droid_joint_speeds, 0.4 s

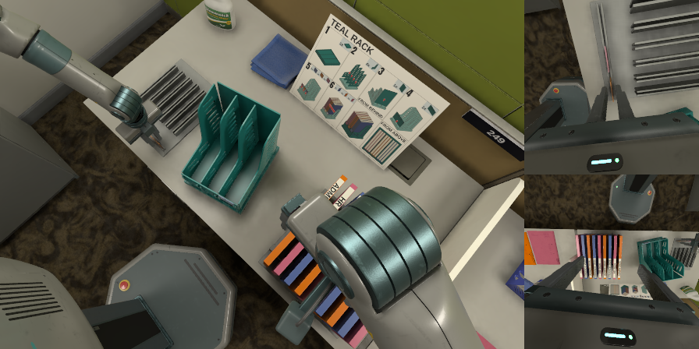R joints 95 37 -63 117 -71 115 -96, 490 -179 608, 0 0 -100, 0 100 0, 128. L joints 64 61 -119 106 -125 47 -19, 408 407 51, 0 0 -100, 99 13 0, 20. Torso joints 904. Camera 413 -141 1139, 17 21 -96, 77 -63 0

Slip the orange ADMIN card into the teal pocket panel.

[0.00, 0.00, 0.00, 0.00, 0.00, 0.00, 0.00, 0.00, 0.01, 0.01, 0.00, 0.03, -0.01, 0.02, 0.01, 1.00, 0.000]
